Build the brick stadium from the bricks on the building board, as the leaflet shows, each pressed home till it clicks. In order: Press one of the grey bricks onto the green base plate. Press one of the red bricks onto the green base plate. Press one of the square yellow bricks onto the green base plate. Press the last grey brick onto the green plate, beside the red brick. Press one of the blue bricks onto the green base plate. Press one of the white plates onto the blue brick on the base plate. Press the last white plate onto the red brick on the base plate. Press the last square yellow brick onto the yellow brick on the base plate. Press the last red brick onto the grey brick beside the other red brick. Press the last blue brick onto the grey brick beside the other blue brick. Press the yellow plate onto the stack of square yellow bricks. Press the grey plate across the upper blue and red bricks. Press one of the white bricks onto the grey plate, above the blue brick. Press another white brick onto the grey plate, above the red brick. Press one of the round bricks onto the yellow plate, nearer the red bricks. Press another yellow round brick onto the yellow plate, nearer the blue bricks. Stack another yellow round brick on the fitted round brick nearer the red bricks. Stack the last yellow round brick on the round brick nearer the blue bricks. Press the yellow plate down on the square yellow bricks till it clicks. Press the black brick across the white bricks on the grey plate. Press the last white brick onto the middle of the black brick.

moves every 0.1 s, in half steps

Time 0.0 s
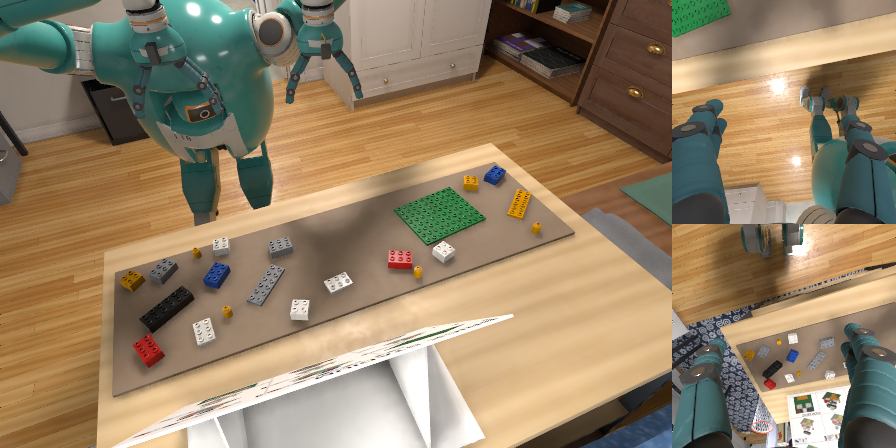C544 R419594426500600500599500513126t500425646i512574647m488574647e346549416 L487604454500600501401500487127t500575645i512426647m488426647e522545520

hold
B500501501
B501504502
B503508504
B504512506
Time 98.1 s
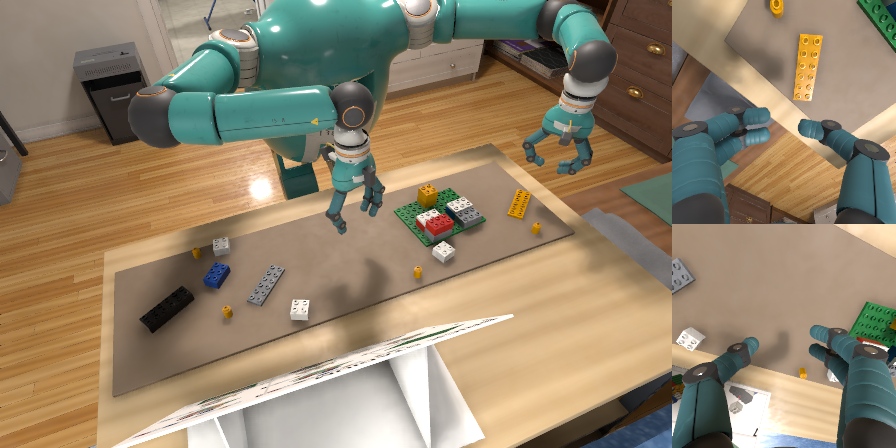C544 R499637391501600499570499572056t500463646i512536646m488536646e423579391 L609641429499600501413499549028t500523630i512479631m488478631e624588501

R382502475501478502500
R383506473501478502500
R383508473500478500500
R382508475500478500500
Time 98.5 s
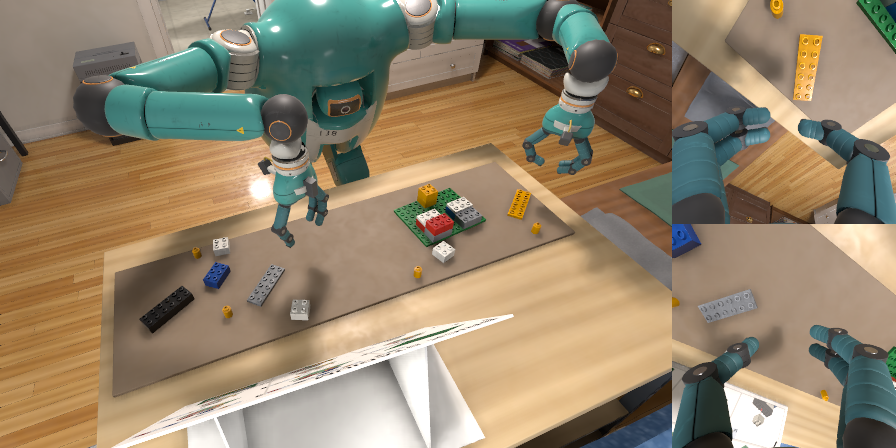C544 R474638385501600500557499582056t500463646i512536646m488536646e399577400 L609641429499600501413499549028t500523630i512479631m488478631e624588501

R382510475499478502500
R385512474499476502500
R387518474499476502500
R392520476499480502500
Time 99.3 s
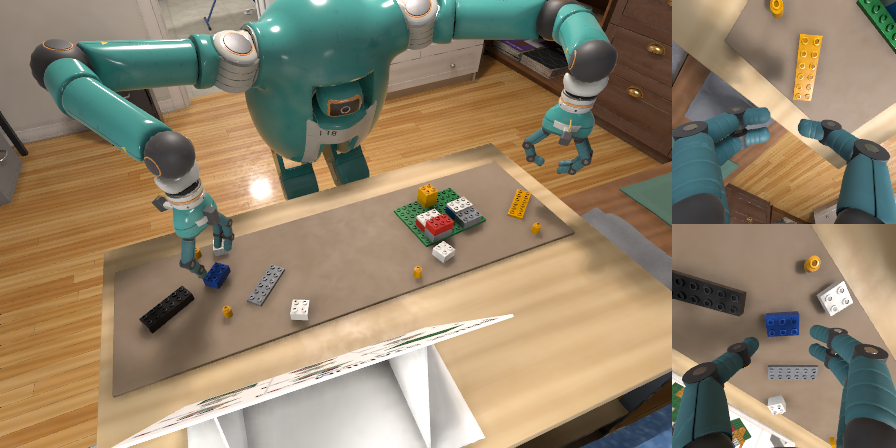C544 R433646376501600500533500595056t500463646i512536646m488536646e375571422 L609641429500600501413499549028t500523630i512479631m488478631e624588501

R494518498
hold
hold
hold
hold
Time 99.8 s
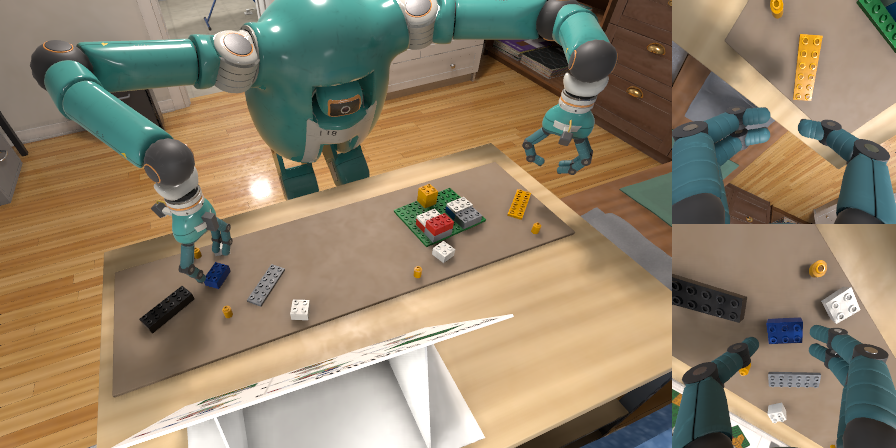C544 R432649376500600500532500595056t500463646i512536646m488536646e375571422 L609641429500600501413499549028t500523630i512479631m488478631e624588501

R502518501
R502536501501502498500
R500538500
R500528500
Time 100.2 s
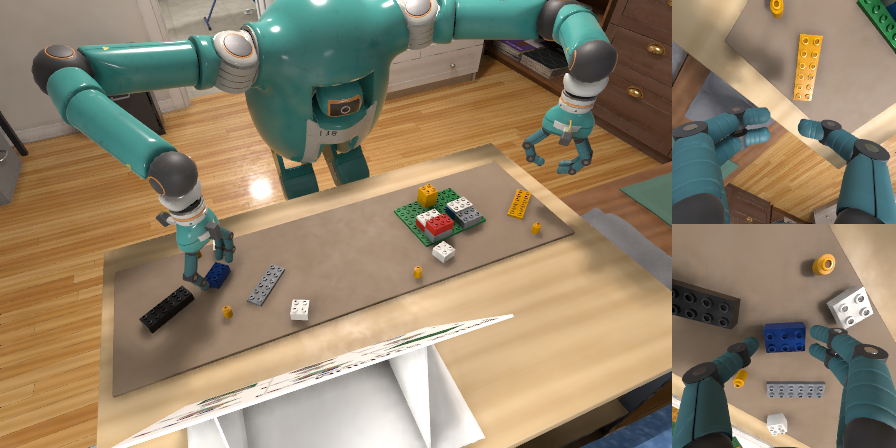C544 R432655376501600501532499595056t500463646i512536646m488536646e376573421 L609641429500600501413499549028t500523630i512479631m488478631e624588501

R499516502
hold
hold
hold
Rt500509500i500492500m500492500
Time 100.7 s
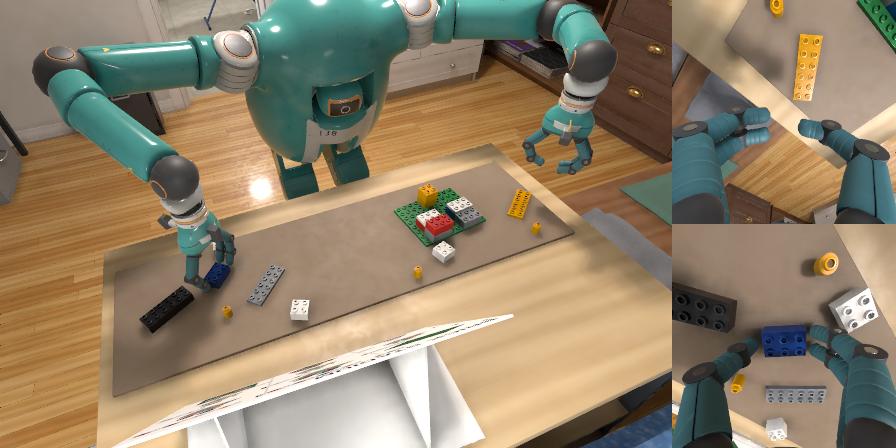C544 R432657376501600500532499595056t500463646i512536646m488536646e376573421 L609641429500600501413499549028t500523630i512479631m488478631e624588501

R501502498t500512500i500488500m500488500
Rt500512500i500488500m500488500
Rt500503499i500498500m500498500
Rt500513496i500491498m500491498
R500498500t500523491i500483495m500483495
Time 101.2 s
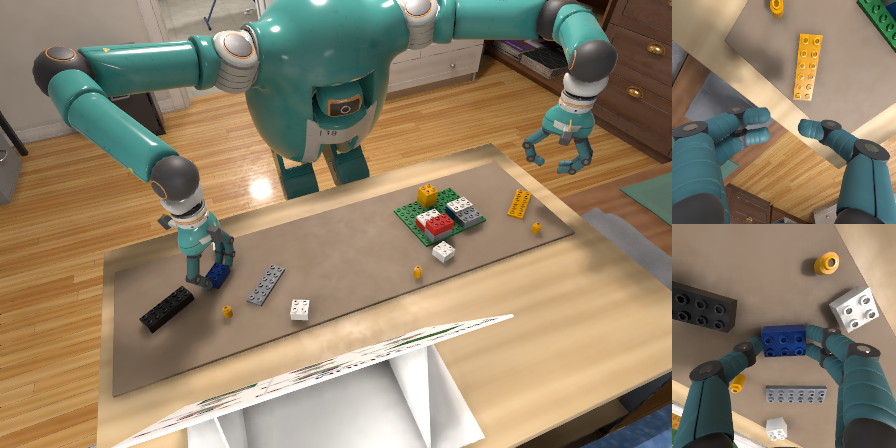C544 R432657376501600500532499595044t500470646i512530647m488530647e376574421 L609641429500600501413499549028t500523630i512479631m488478631e624588501

R504480501t500528489i500479493m500479493
R511460503
R537452509500506500500t500528489i500477493m500476493
R568454516502512501500m500477493e523500471
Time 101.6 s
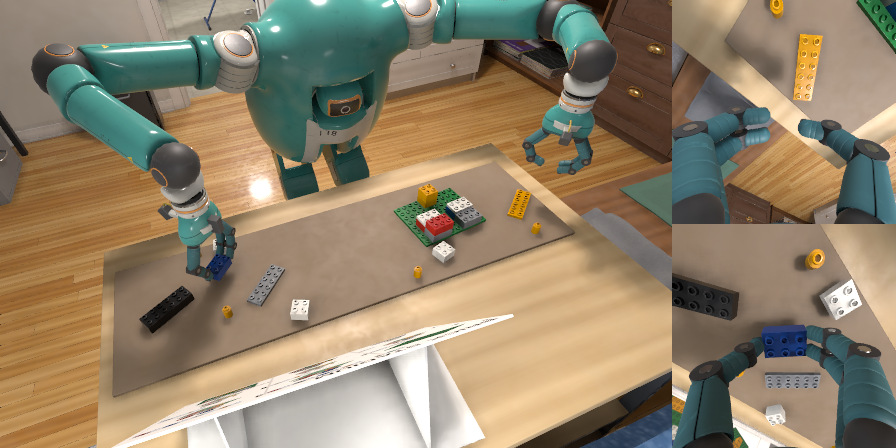C544 R435650377501600500534499594041t500471645i512530646m488530646e376573421 L609641429500600501413499549028t500523630i512479631m488478631e624588501

R595462524502516501500
R611468527500518500500
R617478529500520500500
R619482529502520501500
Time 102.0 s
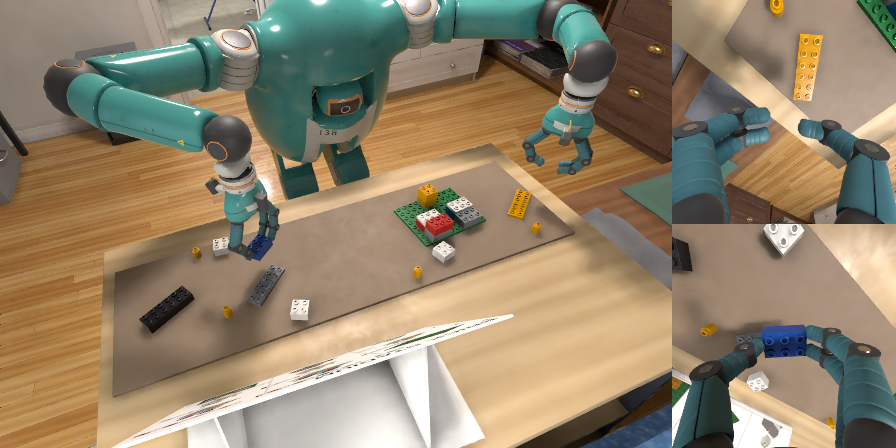C544 R458643382501600500546499589041t500471645i512530646m488530646e387576409 L609641429500600501413499549028t500523630i512479631m488478631e624587501

R619486529502520501500e590516437
R620488530500520500500e597508441
R620490530500520500500
R620492530501520498500
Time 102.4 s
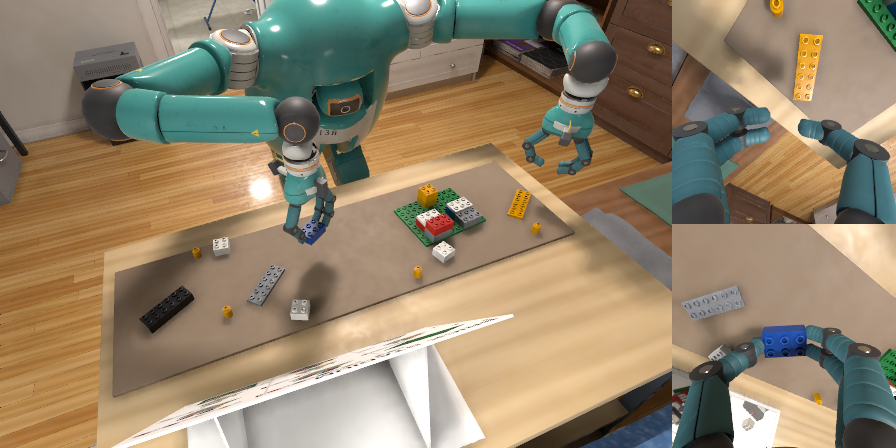C544 R481640388500600501557499582041t500471645i512530646m488530646e409579395 L609641429500600501413499549028t500523630i512479631m488478631e624588501

R620492530501520498500
R620498530501520498500e620508476
R620498530500520500500e619502486
R619500529500520500500e618502496
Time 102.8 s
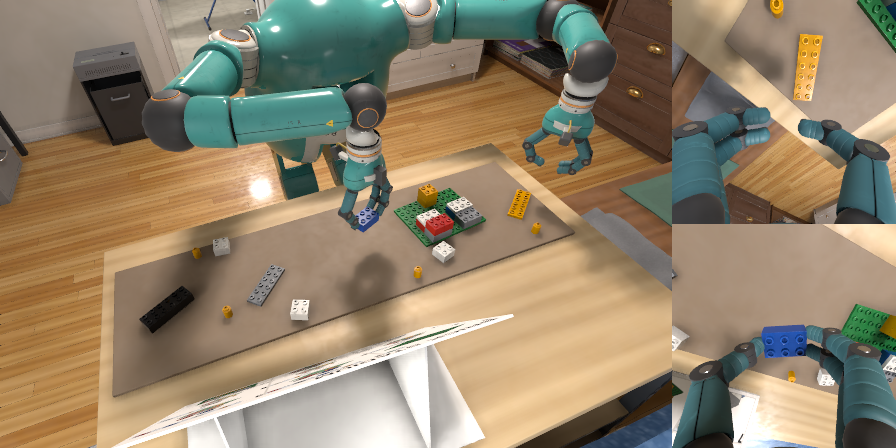C544 R510639396500600501570499571041t500471645i512530646m488530646e435581390 L609641429500600501413499549028t500523630i512479631m488478631e624588501

R619502529501520498500e617500506
R620504530501520498500e621506515
R620506530499520498500e618508525
R619508529499520498500e615506534
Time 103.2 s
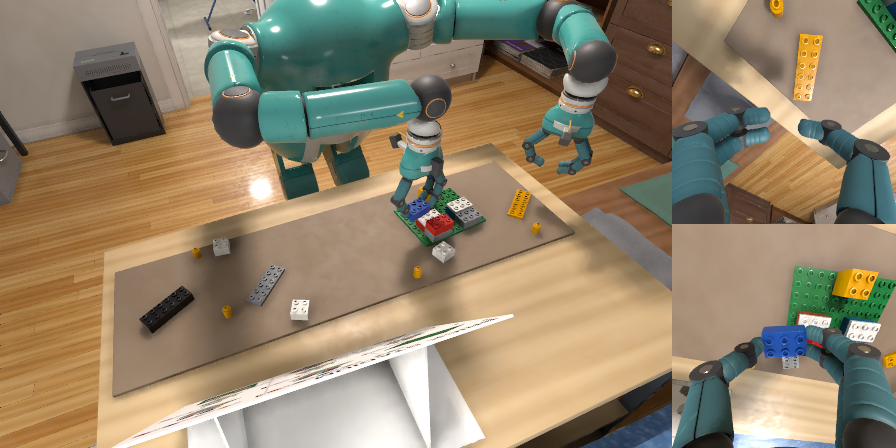C544 R536640403500600501580499559041t500471645i512530646m488530646e461582393 L609641429500600501413499549028t500523630i512479631m488478631e624588501

R615512528499518498500
R608518528500518500500
R589522523501516498500
R569526514499510498500
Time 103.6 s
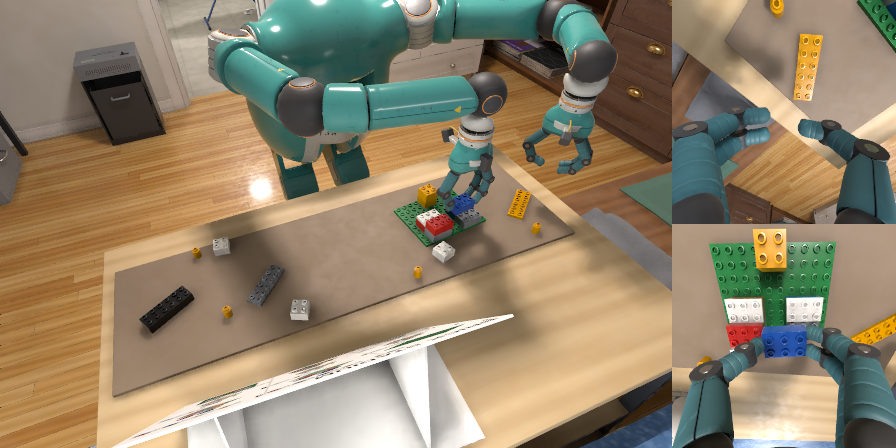C544 R559643409500600502588499548041t500471645i512530646m488530646e484584403 L609641429500600501413499549028t500523630i512479631m488478631e624587501

R538530505499506498500
R514530502
R501520498
hold
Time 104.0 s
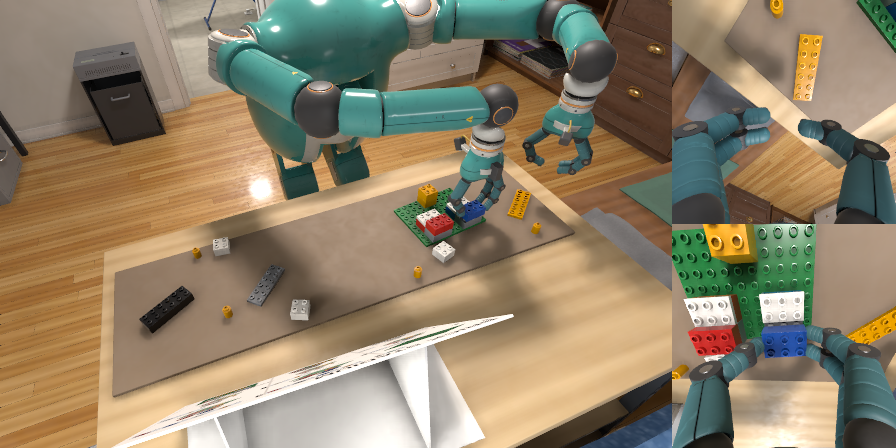C544 R564649410501600501589498546041t500471645i512530646m488530646e488588407 L609641429500600501413499549028t500523630i512479631m488478631e624587501

R500500500
hold
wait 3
R499500502498500499500
R497500503496500499500
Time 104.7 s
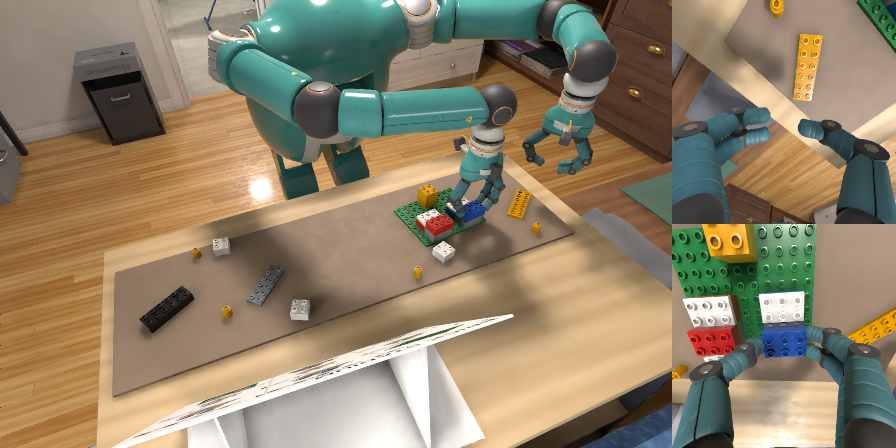C544 R564649410502600501589498546041t500471645i512530646m488530646e488588407 L609641429500600501413499549028t500523630i512479631m488478631e624587501

R497500503
R499500504
hold
R499500504
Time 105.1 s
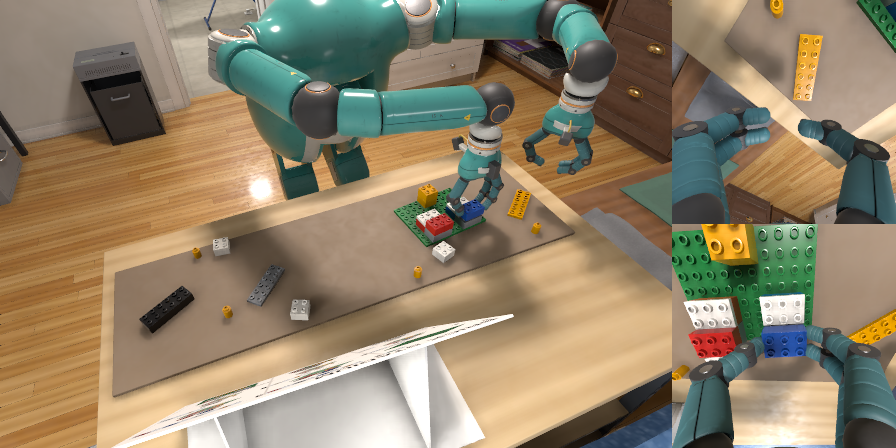C544 R564649411502600499589498546041t500471645i512530646m488530646e487588406 L609641429500600501413499549028t500523630i512479631m488478631e624587501

R499502502
R500504500
R500506500
R500506500
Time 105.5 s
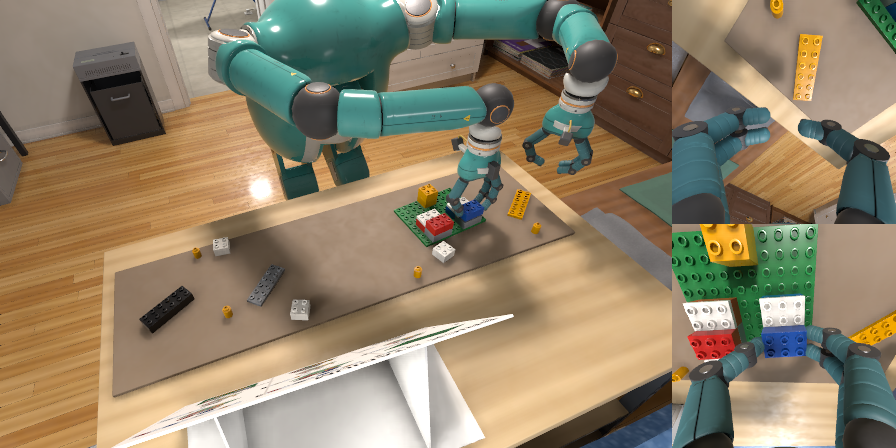C544 R564650411502600500589498546041t500471645i512530646m488530646e487588406 L609641429500600501413499549028t500523630i512479631m488478631e624587501

R500510500
R500516500e502502501
R500520500
R500524500
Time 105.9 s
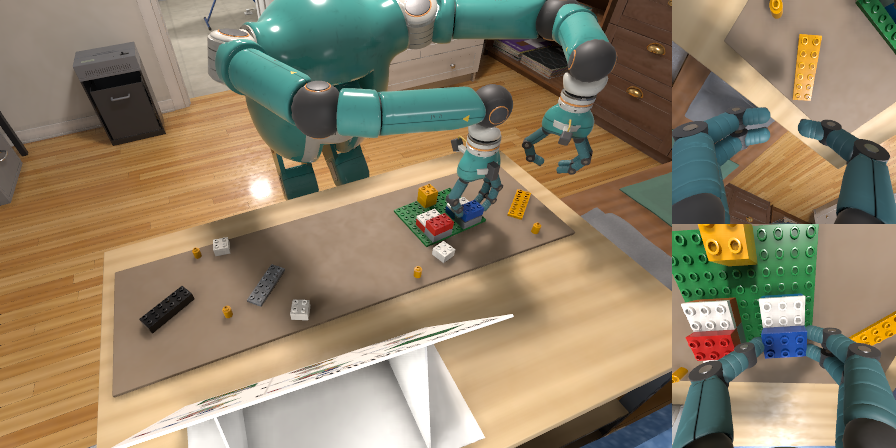C544 R564650411503600499589498546041t500472645i512530646m488530646e487588406 L609641429500600501413499549028t500523630i512479631m488478631e624587501

R500526500
R500522500
hold
R500520500
R500510500
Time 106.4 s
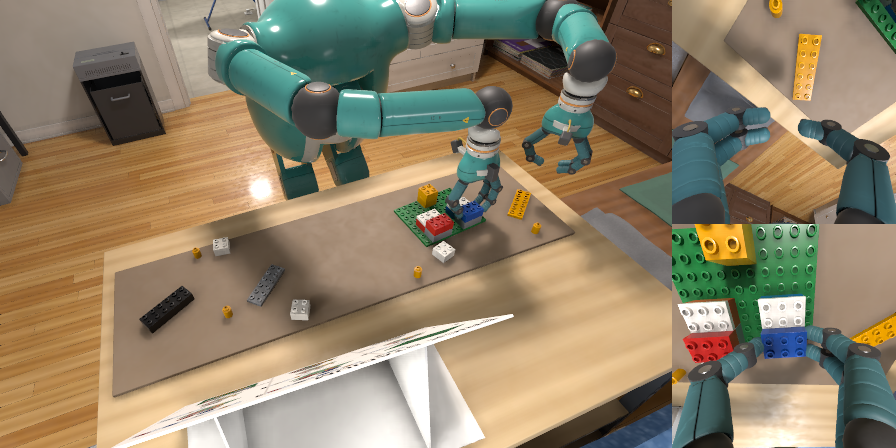C544 R564651411503600499589498546041t500471645i512529646m488529646e487588406 L609641429500600501413499549028t500523630i512479631m488478631e624588501

R498500499
R500500500
R500500500
hold
hold
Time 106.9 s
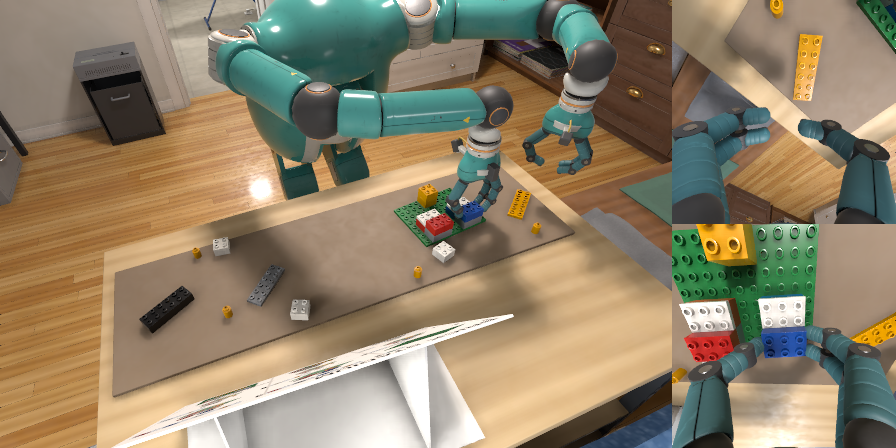C544 R564651411502600500589498546042t500471645i512530646m488530646e487588406 L609641429500600501413499549028t500523630i512479631m488478631e624588501

Rt500522493i500483496m500483496
R500498500t500508498i500494499m500494499
Rt500499500i500501500m500501500
R500496500t500498500i500502500m500502500
R500478500t500497500i500503500m500503500
R496460499t500497500i500504500m500504500 L496500499
R481454494500504500500t500495500i500504500m500504500 L478500491
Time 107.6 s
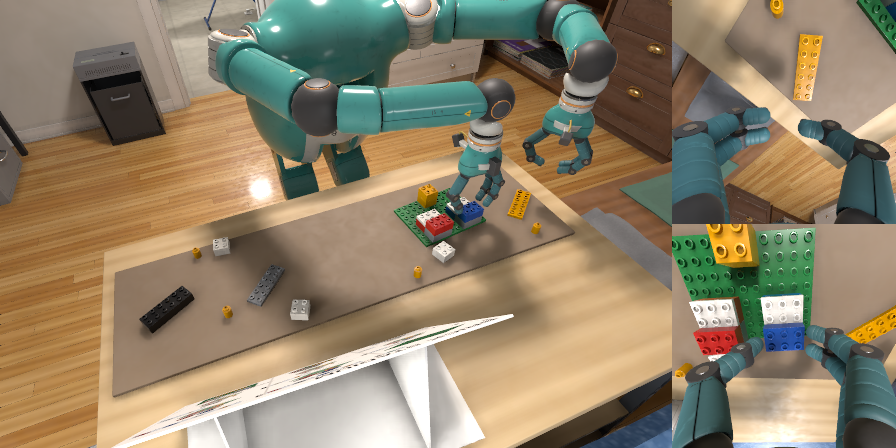C544 R564646411502600500589498546048t500468645i512533646m488533647e487586406 L609641429500600501413499549028t500523630i512479631m488478631e624588501

R460460486499510502500 L458502481
R431468473500516500500e435476460 L445518475
R408478466502520501500e408476452 L443536475
R395484460502524501500e399486453 L461540482
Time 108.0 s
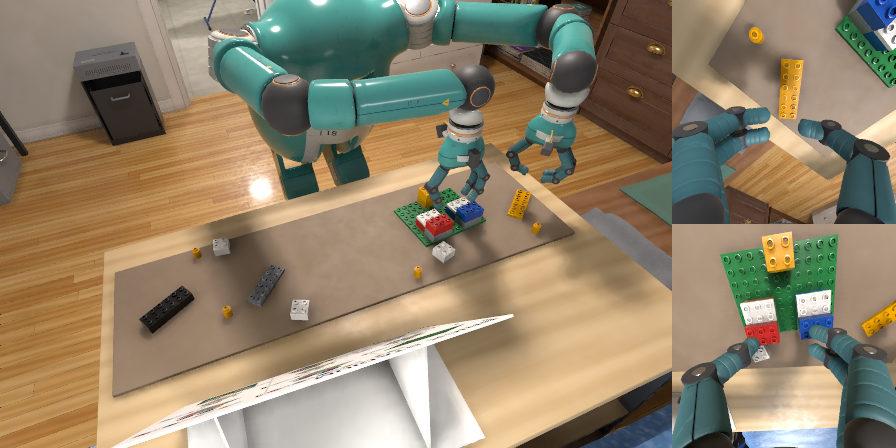C544 R550639406502600499593498536055t500464645i512536646m488536647e474580398 L598645424500600501413499549028t500523630i512479631m488478631e622591494

R391490461501526502500e397492461 L485534493
R391496461501526502500 L498522499
R391496459501526502500
R389500458501526502500
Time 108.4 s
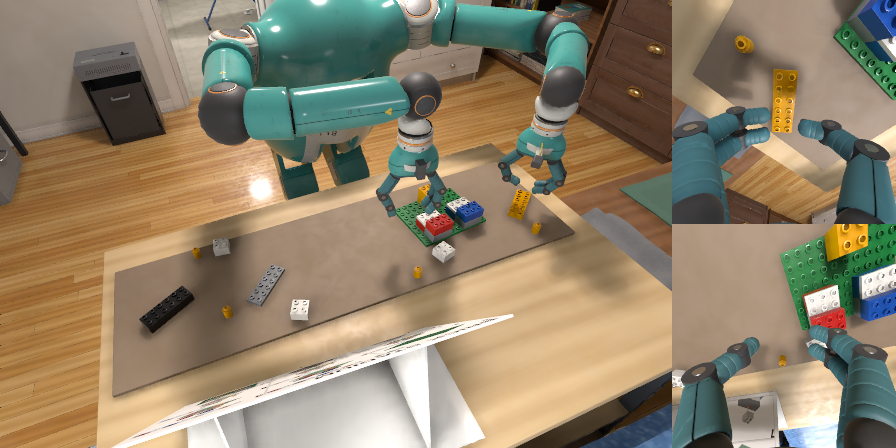C544 R526637397501600499599499517055t500464645i512536646m488536647e450579391 L596649423499600501413499549028t500523630i512479631m488478631e621593493

R389502458500526500500
R391504459500526500500e389492502
R391504461501526502500e395490510
R391506461501526502500e397496517
